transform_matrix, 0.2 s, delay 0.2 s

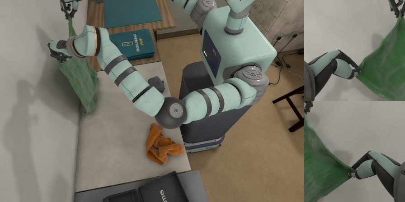R 692 -221 1256, 49 13 -86, 83 22 51, 0, tips 13 32 105, 14 43 105, 5 37 53. L 691 38 1256, 48 -17 -86, -81 30 -51, 0, tips 15 -33 103, 14 -48 105, 5 -38 52. Base. Camera 426 501 1648, -4 -51 -86, -98 17 -5
right matrix: -0.255 0.834 0.489 0.692 0.967 0.218 0.131 -0.221 0.003 0.506 -0.862 1.256; gripper: 0.000; thumb: 0.013 0.032 0.105; index: 0.014 0.043 0.105; middle: 0.005 0.037 0.053
left matrix: -0.346 -0.807 0.479 0.691 -0.938 0.299 -0.174 0.038 -0.003 -0.509 -0.860 1.256; gripper: 0.000; thumb: 0.015 -0.033 0.103; index: 0.014 -0.048 0.105; middle: 0.005 -0.038 0.052
base: 0.000 0.000 0.000

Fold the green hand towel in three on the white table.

right matrix: -0.261 0.890 0.375 0.631 0.965 0.239 0.103 -0.221 0.002 0.389 -0.921 1.230; thumb: 0.014 0.048 0.099; index: 0.017 0.028 0.099
left matrix: -0.345 -0.864 0.367 0.630 -0.939 0.316 -0.138 0.039 0.003 -0.392 -0.920 1.229; thumb: 0.014 -0.043 0.100; index: 0.016 -0.036 0.100
